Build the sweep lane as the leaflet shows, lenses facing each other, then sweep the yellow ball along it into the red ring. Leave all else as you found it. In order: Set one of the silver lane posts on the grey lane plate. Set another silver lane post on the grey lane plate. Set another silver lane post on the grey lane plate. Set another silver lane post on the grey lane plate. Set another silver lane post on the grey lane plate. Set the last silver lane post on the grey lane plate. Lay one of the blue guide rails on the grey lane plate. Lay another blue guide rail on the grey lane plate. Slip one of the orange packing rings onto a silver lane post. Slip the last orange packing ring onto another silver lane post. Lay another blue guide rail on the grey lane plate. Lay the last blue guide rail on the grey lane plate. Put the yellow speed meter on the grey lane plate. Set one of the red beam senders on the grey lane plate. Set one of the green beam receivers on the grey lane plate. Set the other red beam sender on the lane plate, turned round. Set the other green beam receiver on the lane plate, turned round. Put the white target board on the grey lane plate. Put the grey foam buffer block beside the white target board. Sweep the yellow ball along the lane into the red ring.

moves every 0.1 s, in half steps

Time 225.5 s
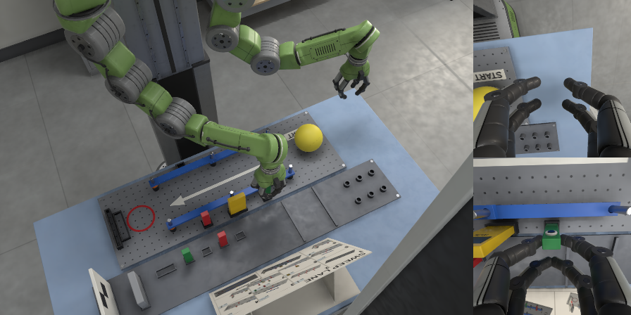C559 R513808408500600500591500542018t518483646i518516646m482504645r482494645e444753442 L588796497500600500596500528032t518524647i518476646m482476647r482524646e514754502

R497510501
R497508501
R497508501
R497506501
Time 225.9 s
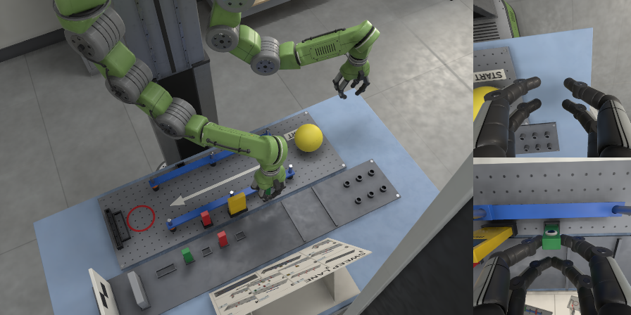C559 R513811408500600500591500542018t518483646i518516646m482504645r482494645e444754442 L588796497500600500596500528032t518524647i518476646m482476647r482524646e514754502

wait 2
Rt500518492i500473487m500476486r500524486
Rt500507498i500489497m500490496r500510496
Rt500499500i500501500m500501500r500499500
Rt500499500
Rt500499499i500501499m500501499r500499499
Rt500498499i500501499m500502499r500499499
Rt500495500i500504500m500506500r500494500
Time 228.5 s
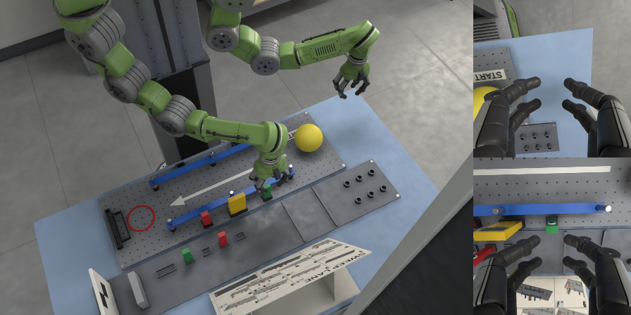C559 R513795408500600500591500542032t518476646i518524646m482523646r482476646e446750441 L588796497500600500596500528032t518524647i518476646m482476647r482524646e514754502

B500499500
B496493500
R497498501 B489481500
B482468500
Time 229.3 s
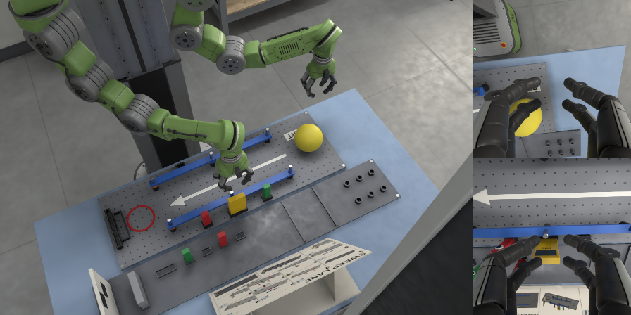C559 R482795410500600500591500542032t518476646i518524646m482523646r482476646e419750444 L557796500500600500596500528032t518524647i518476646m482476647r482524646e486754504

B476457501
B481467500
B488479500
hold
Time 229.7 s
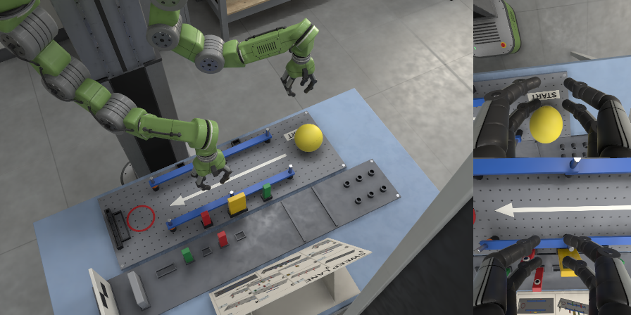C559 R468795412501600500591499542032t518476646i518524646m482523646r482476646e403750445 L543796501500600500596500528032t518524647i518476646m482476647r482524646e470754506

hold
hold
hold
hold
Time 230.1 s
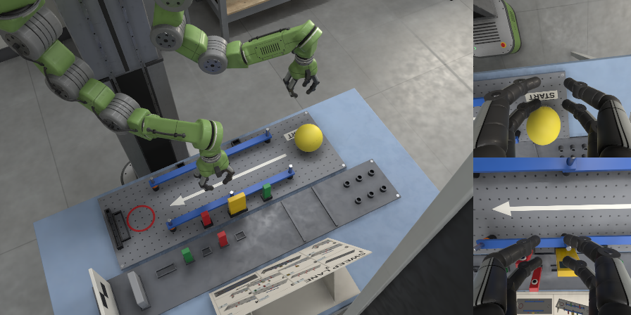C559 R471796412500600500591500542032t518476646i518524646m482523646r482476646e403750445 L545797501499600500596501528032t518524647i518476646m482476647r482524646e470754506

hold
hold
hold
hold
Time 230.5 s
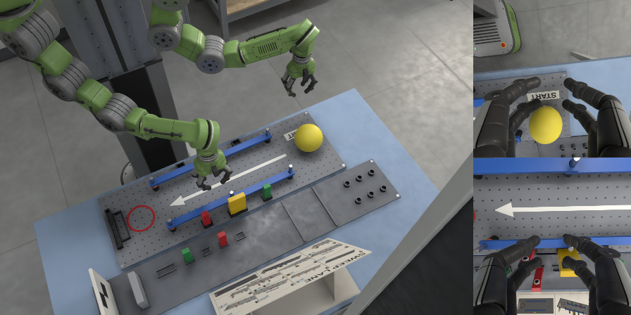C559 R469795412500600500591500542032t518476646i518524646m482523646r482476646e402750445 L544796501500600500596500528032t518524647i518476646m482476647r482524646e470754506

R502500496t500499500m500501500r500499500
R501500477496500498500
R501500452493500497500
R506500422485500494500
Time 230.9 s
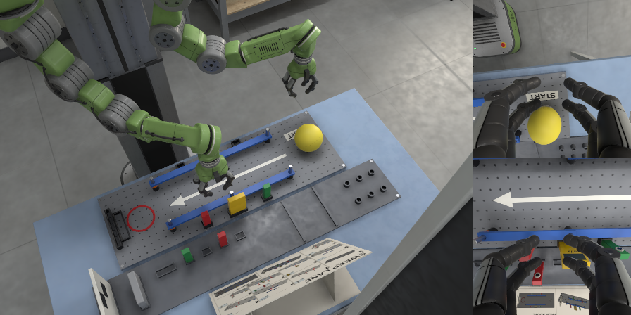C559 R471796407501600498591500542033t518475646i518524646m482524646r482476646e403749443 L544797501500600500596500528032t518524647i518476646m482476647r482524646e470754506

R510500397478500490500
R513502386471500485500
R514506384470500485500
R512516394471500487500
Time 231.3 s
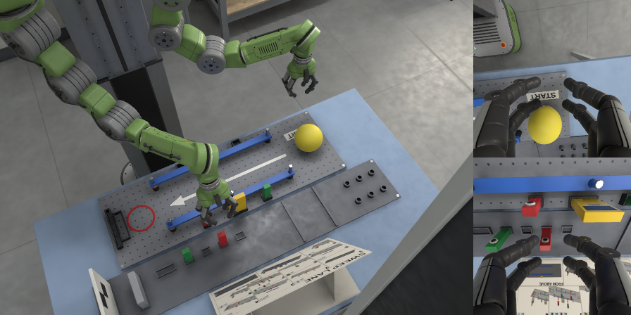C559 R475797379510597478591500542033t518475646i518524646m482524646r482476646e405748437 L544796501500600500596500528032t518524647i518476646m482476647r482524646e470754506

R510526408476502490500
R504534441486500492500
R500536474492500494500
R498524495
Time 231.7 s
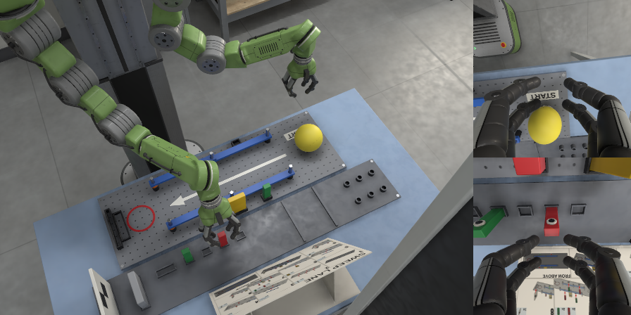C559 R476805368513594470591501541033t518475646i518524646m482524646r482476646e405747433 L544796501500600500596500528032t518524647i518476646m482476647r482524646e470754506

hold
hold
hold
R497512501
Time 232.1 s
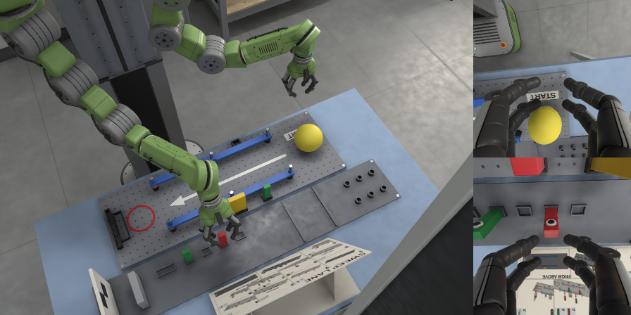C559 R476805369514594469591500541033t518475646i518524646m482524646r482476646e405748434 L544796501500600500596500528032t518524647i518476646m482476647r482524646e470754506

R496526500
R496530500
R497524501
R497514501
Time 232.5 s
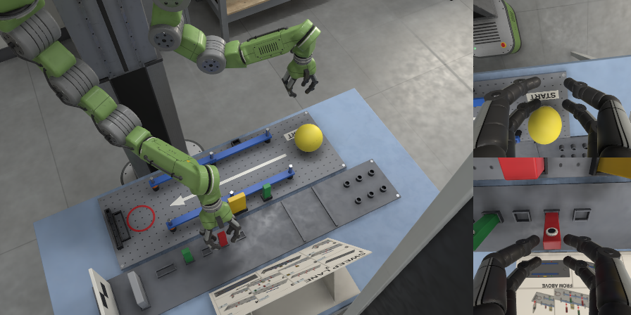C559 R476811368514594469591500541033t518475646i518524646m482524646r482476646e405748434 L544796501500600500596500528032t518524647i518476646m482476647r482524646e470754506

R497504501
hold
Rt500502500i500498500m500498500r500502500
Rt500505500i500495500m500495500r500505500
hold
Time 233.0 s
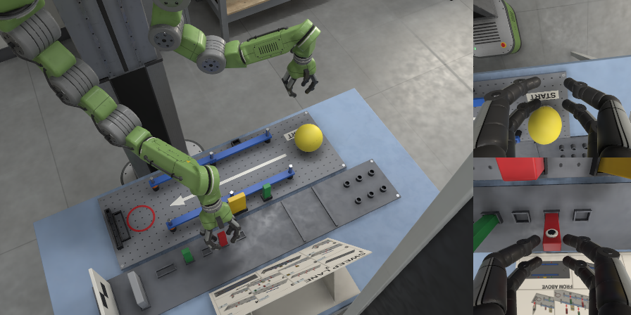C559 R476811368514594469591500541031t518476646i518523646m482523646r482476646e405748434 L544796501500600500596500528032t518524647i518476646m482476647r482524646e470754506

Rt500505500i500495500m500495500r500505500
Rt500505500i500495500m500495500r500505500
Rt500505500i500495500m500495500r500505500
Rt500499500i500501500m500495500r500505500
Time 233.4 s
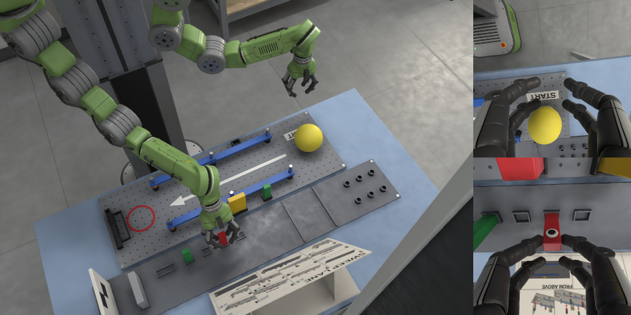C559 R476811368514594469591500541021t518482647i518519647m482517646r482483646e405748434 L544796501500600500596500528032t518524647i518476646m482476647r482524646e470754506

Rm500495500r500505500
Ri500500499m500495500r500505500
Rm500495500r500505500
Rm500495500r500505500
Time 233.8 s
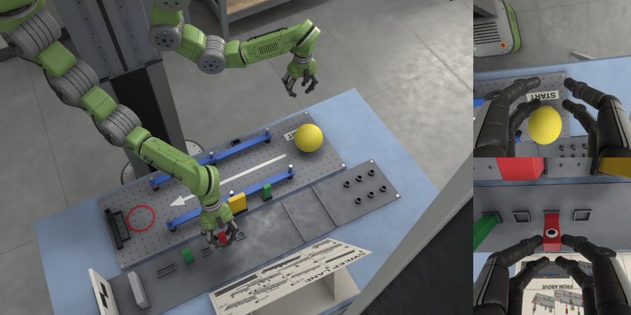C559 R476811368514594469591500541023t518480647i518520647m482512647r482488647e405748434 L544796501500600500596500528032t518524647i518476646m482476647r482524646e470754506

Rm500495500r500505500
Rm500495500r500505500
Rt500505499i500494499m500495498r500505498
Rt500514495i500482493m500483491r500517491
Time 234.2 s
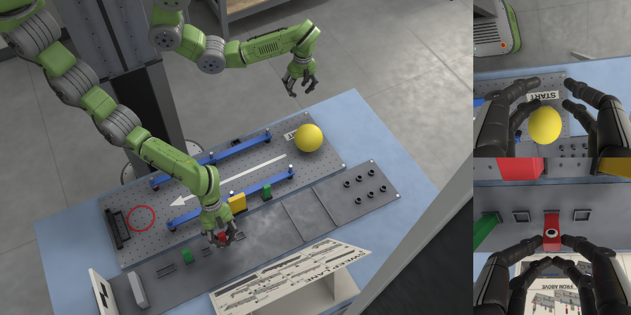C559 R476811368514594469591500541021t518482647i518518646m482506646r482494646e405748434 L544796501500600500596500528032t518524647i518476646m482476647r482524646e470754506

Rt500521491i500471487m500473483r500527483
Rt500523489i500468484m500471481r500529481
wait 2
R497478501
R498458505500498500500
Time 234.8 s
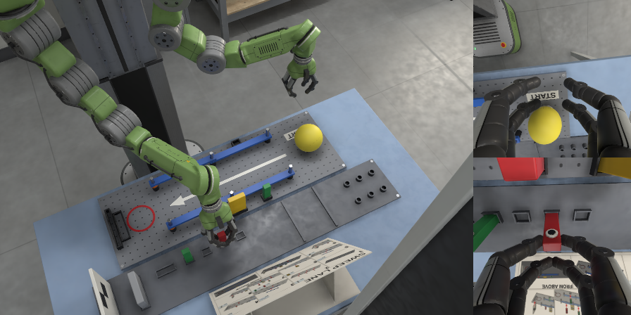C559 R476810368514594469591500541018t518483646i518517646m482505645r482495645e405748434 L544796501500600500596500528032t518524647i518476646m482476647r482524646e470754506

R494448524500486500500
R491448546500470500500
R486454572500450500500
R485464594500436500500
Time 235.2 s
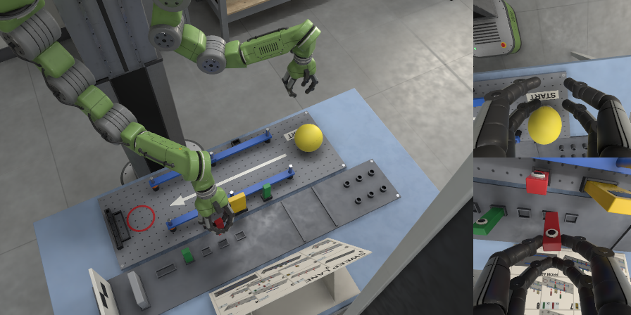C559 R475799377521594472580500560018t518483646i518517646m482505645r482495645e399752439 L544796501500600500596500528032t518524647i518476646m482476647r482524646e470754506

R485476598502428501500
R487484588502424501500
R491490581502424501500
R494494578500424500500
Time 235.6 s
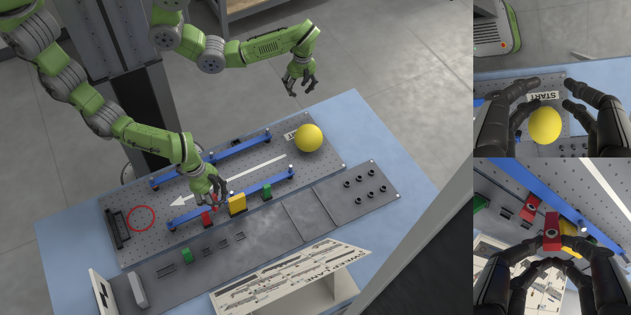C559 R473795397532594487538500592018t518483646i518517646m482505645r482495645e391757446 L544796501500600500596500528032t518524647i518476646m482476647r482524646e470754506

R496494575500424500500
R497494573502424501500
R500496570502424501500
R501496568502424501500
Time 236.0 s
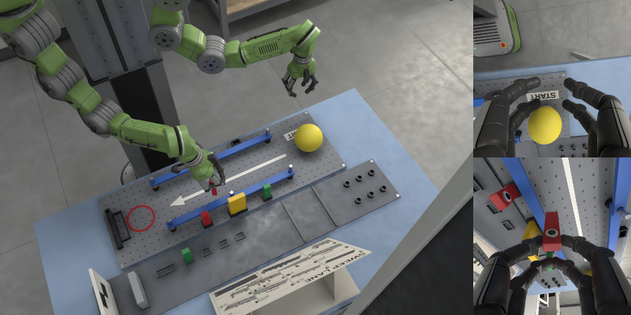C559 R472794413534594505483500599018t518483646i518517646m482505645r482495645e388758449 L544796501500600500596500528032t518524647i518476646m482476647r482524646e470754506

R503494567502426501500
R505496568500426500500
R508496567500424500500
R510496568500424500500
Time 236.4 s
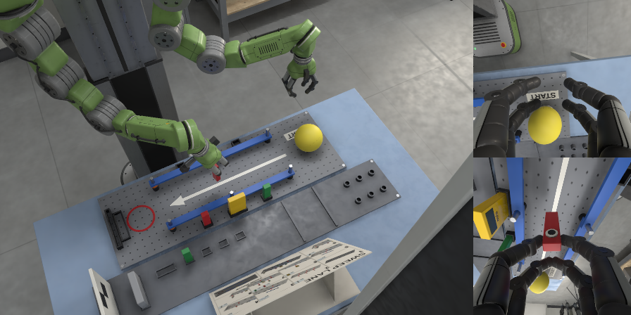C559 R474794428525594522434500575018t518483646i518517646m482505645r482495645e392755449 L544796501500600500596500528032t518524647i518476646m482476647r482524646e470754506

R513494569500426500500
R514496572502426501500
R517496575502424501500
R518498578501426498500
